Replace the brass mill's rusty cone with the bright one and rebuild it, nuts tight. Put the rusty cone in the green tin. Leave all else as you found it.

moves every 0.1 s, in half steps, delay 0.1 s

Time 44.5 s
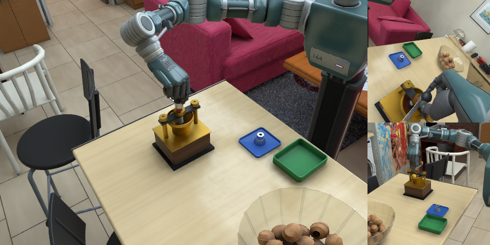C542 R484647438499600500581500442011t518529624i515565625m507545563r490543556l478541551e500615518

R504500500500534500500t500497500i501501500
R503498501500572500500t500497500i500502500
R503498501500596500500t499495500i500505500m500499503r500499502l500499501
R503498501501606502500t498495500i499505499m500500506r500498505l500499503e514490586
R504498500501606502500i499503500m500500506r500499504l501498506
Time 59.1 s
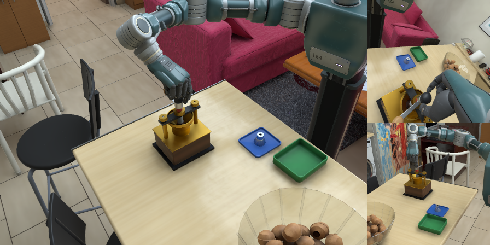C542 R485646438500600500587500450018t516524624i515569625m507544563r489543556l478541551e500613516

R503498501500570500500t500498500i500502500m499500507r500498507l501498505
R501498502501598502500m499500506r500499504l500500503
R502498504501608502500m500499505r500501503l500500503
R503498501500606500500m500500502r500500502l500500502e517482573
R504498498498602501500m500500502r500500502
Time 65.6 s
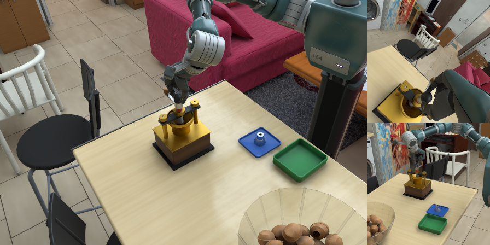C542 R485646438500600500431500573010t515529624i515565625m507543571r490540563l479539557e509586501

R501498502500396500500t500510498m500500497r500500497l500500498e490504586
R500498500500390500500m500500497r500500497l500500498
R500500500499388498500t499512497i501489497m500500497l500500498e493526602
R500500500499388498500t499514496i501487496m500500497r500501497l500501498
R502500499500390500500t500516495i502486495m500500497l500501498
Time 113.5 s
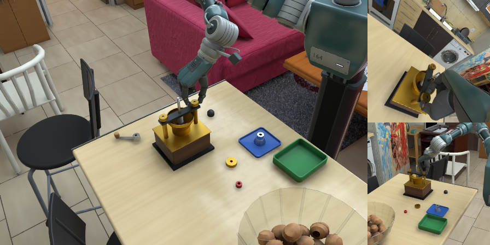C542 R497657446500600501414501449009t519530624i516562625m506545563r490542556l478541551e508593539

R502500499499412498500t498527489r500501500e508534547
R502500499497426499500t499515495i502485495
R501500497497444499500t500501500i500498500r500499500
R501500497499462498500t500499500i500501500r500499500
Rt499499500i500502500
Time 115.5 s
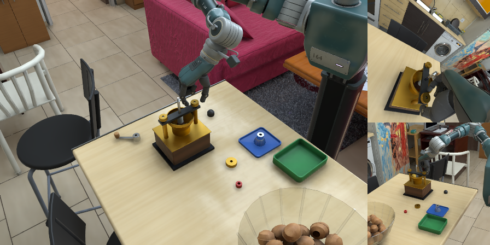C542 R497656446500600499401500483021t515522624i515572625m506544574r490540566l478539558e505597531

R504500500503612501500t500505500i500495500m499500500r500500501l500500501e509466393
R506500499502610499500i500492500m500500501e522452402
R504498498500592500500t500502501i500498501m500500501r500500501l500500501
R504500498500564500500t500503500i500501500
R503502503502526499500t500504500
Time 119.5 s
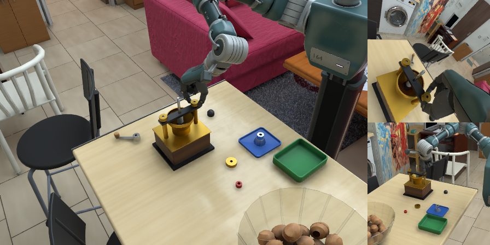C542 R497657446501600500409501541009t516531624i515565625m507543572r491540564l479539558e507588514

R502498499500388500500m500500497r500500497e501530611
R502498499500388500500m500500497l500500498
R502500499499390498500m500500497r499500497l500500498
R502500499499394498500e513546588
R502500499497404499500m500500497r500501497l500501498
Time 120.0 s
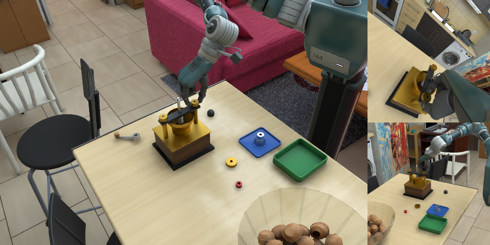C542 R497657446500600501416501446008t516531624i515564625m507544567r491540560l479540554e507597541

R504500498497412499500t500513496i502488497
R503500497497428499500t500505499i501495499m500500499r500500499e504522524
R503500497497448499500t501500500i500501500m500500502r500499502l500499501
R504498498500482500500t500499500
R502498499500518500500t500499500i500502500r500500501
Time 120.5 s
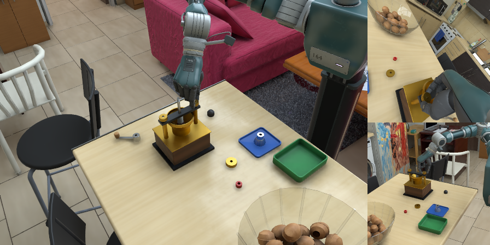C542 R497657446500600500472500404010t516529624i515565625m507544565r490540558l479540553e509603551

R504498498501550502500t500499500i500502500
R504496500501574502500t500496500i500505500
R504496500501588502500t499494499m500500502r500500503l500500503
R503498501501598502500t499494500m499500505
R502498499499604503500t499497500m499500506r500500504l500500503e487458418
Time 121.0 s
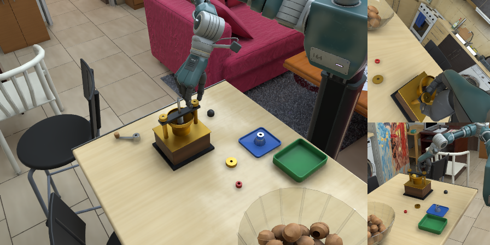C542 R497656446501600500432501427017t516525624i515570625m507544567r490540560l478539554e508600546

R504498498499608503500i500501501r500501504l500500503
R504498498501612502500e492460390
R504498498503612501500m500500502
R504498500503612501500t500501500i500498500l501500501e502480392
R504500500503610501500t500506499i500493498m500500501
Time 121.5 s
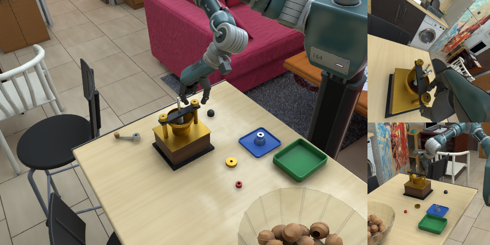C542 R497656445501600499401501516021t515522624i515572626m506543573r491541565l478539559e506590521

R504502500503600501500t500503500i500496499e515480417
R504502500503576501500t500507500i500496500
R504498500501548502500t500502501
R503500501500522500500t500503500i500497500
Rt500503500i500496500
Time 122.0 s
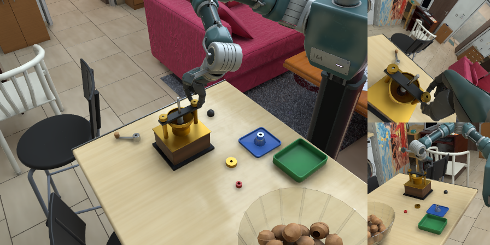C542 R497657446500600500440500580012t515528624i515567625m506543574r491541566l479539559e508587503

Rt500504500i500496500
Rt500501500i500499500
R504500500500496500500t500506498i501493498m500500499r500500499l500500499
R503500501500482500500t501513496i502487496m500500497r500500497l500500497
R503500501500462500500t501516495i502484495e501490522
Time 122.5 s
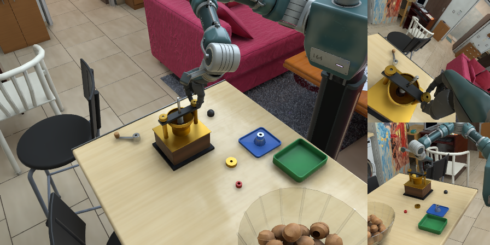C542 R497657446500600500441500581010t515530624i515565625m506543574r491541566l479539559e508587503

R503500501500428500500m500500497r499500497l501500497
R503498501500402500500t501516495i503484495m500500497r499500497l501501498
R501498502499390498500i503484495m500500497l501501498e493508593
R501500502499388498500m500500497r500500497l500500498
R502500499500388500500
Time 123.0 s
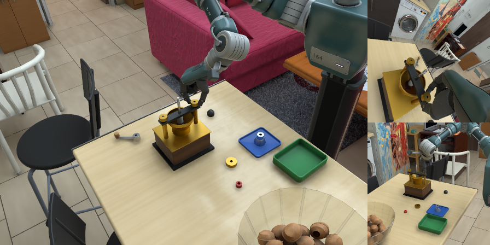C542 R497657446501600500403501526008t516530624i516564625m506543569r490541561l479540555e508587518

R502500499500390500500m500500497r500501497l500500498e504540608
R502500499500392500500
R502500499499394498500m500500497r500501498l500501498
R502502499499402498500e511540569
R504502498499410498500t501515495i502485495r500501499
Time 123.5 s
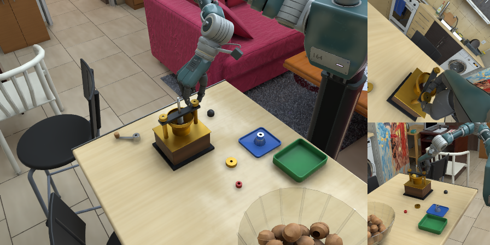C542 R497657446500600501426501433008t516530624i516564625m506543565r490541557l479540552e509597544

R504500498500426500500t500507498i500493498
R504500498497444499500t501500500i501500500m500500501r500500501l500500501
R504500500500476500500t500499500i500501500
R503498501500512500500t500499500i500502500
R504498500501544502500t500499500i500502500
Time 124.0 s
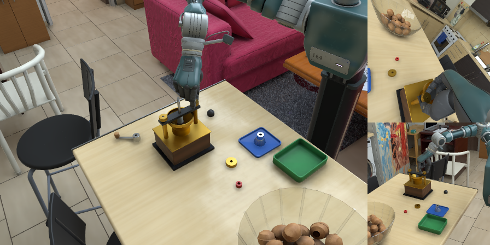C542 R497657446500600500473500404011t516528624i516565625m506543565r490542557l478541552e510602551

R504498500501568502500t500497500i500503500e490510483
R504496500500584500500t500494500i500505500m500500504r500499503l500500502e482520469
R502498499500596500500m500500506r500497503
R502498499501604502500m500500506r500499506l501497504
R504498498501608502500i500501500m500500505l501498504
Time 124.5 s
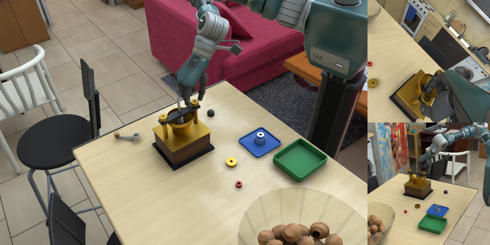C542 R497656446501600500422501437019t515523624i516570625m506543568r490540560l478541554e507603544

R504498498501610502500t500501500i500499500m500500504r500501505l501499505e491456392
R504498498501612502500t500505500i500496500m500500502r500500502
R504498500503612503500t500502500i500499500m500500501r500500501e504464391
R504500500503610501500t500504500i500496500e517450396
R503498501503604501500t500504500i500496500e524452411
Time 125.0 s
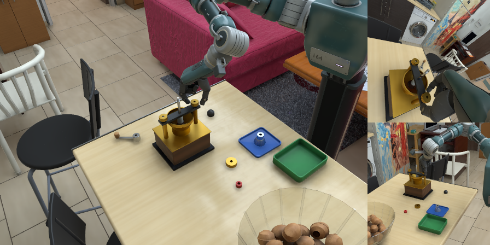C542 R497657446501600499405501531016t515525624i516569625m506543574r490540566l479539559e505594518

R504498498501582502500i499496500
R503502501500552500500t500504500i500496500
R503502501500510500500t500501500i500499500
R503500501502472499500t500505499i501494499l500500499
R503500501500434500500t501512496i502488496m500500497r500500497l500500498
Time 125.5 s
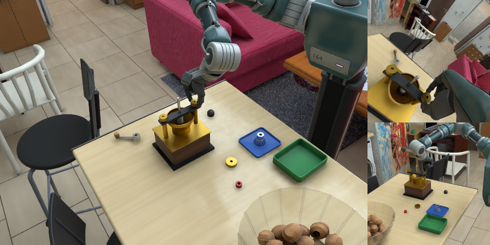C542 R497657446500600500438500579012t515528624i515566626m506543574r490540566l479539560e508588504

R503500501500408500500t501517495i502483495l501500497
R503498501500394500500m500500497r500500497
R503498501500390500500m500500497r500500497l501501497e496516598
R503500501499388498500t499516495m500500497r500500497
R502500499499388498500m500500497r500500497l500500498
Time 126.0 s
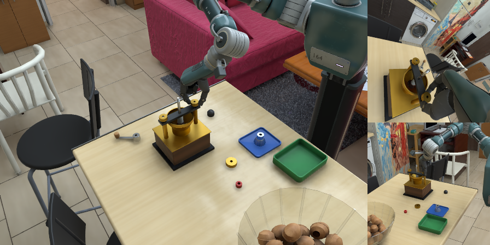C542 R497657446500600500401500510009t517530624i515564625m507543570r490540562l479539556e506590522

R502500499500390500500m500500497r500500497l500500498e511542603
R502500499500394500500
R504500498499402498500m500500497r500501498l500501498
R502500499497408497500
R502500499497420499500t499509498i501491498m500500499e508524532
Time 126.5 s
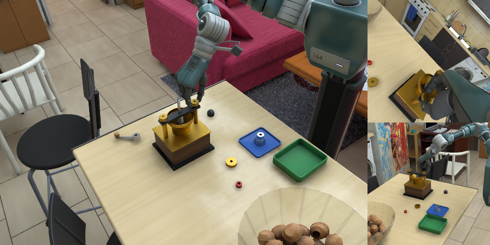C542 R497657446500600501435501424009t517530624i515565625m507543566r491540558l479540553e508600547

R504500498498440501500t500501500i500499500m500500501r500499501l500499501
R504500498500468500500t500499500i500501500m500500502
R502498499500504500500t500499500i500502500
R502498499500538500500t500498500i500502500
R504496500501566502500t500498500i500503500e493500485
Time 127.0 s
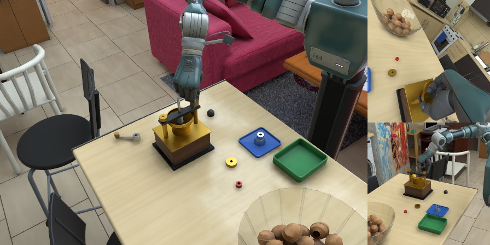C542 R497657446500600500470500404012t517528624i515566625m507543566r491540559l479539553e509604551

R504496500501582502500t500494500i500505500m500500502r500500502l500500502e485506472
R503498501500592500500t499495500r500500503
R502498499500602500500m500500506l500501504
R504498498501608502500m499500506r500500502l500500503e484462404
R505498498502610504500t499501500i500498500m499501505r499501505l500499504e489454391
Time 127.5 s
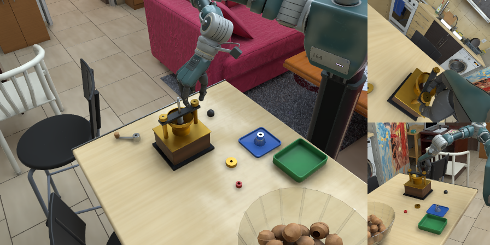C542 R497656446501600500414501450020t516522624i515572625m507543569r491539561l478540555e506601541

R504498500502612504500i500498500m500500502r499500503l500500502e497456385
R504498500503612501500t499502500m500500501r500501503l501500502
R503500501503610501500t500505500i500494500m500500501e512464398
R503500501503608501500e524452406
R504498498501588502500t500504500i500494500e521466429
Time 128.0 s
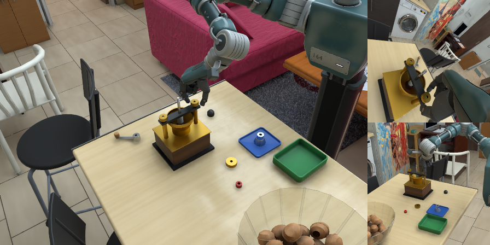C542 R497657446500600500411501545017t515524624i515569626m506543574r490540566l479539560e505592514

R504500498500558500500t500504500i500495500
R503502501500518500500t500504500i500498500e495514489
R503502501500480500500t500503499i501493498
R505500502502442499500t501510497i502487496m500500497r499500497l500500498
R503500501502412499500t501516495i503482494
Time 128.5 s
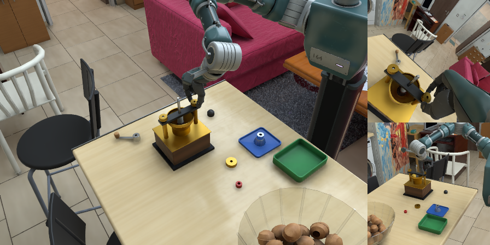C542 R497657446500600500434500575010t515529625i515565626m506543574r491540566l479539560e507589505

R503500501500396500500m500500497r500500497l501500497e495502581
R503500501499390498500t500516495i503483494m500500497r500500497
R504500500499388498500m500500497l501500497e500524607
R504500498499388498500m500500497r500500497
R504500500500390500500e508544606
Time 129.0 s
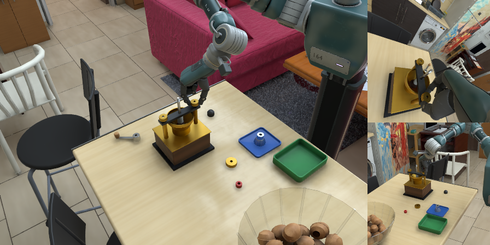C542 R497657446501600500400501494009t516530624i516563625m506543570r490540561l479539556e506591527

R504500500499392498500m500500497r500501497l500500498
R504500500499398498500e514542579
R504500498497406499500i502482494m500500497r500501498l500500498
R504500498497418499500t500510497i501488496m500500499
R504500498499436498500t500502499i500497499m500500501r500500501l500500501
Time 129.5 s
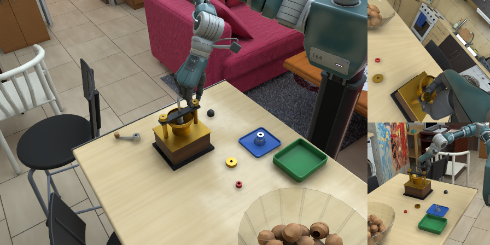C542 R497657446500600501446501416008t515530624i516563625m506544566r490541558l479540553e509601548

R504500498499456498500t501499500i501501500
R504500500499478498500t500499500i501502500
R503500501t500499500
Rt500498500i500502500
Rt500496500i500504500
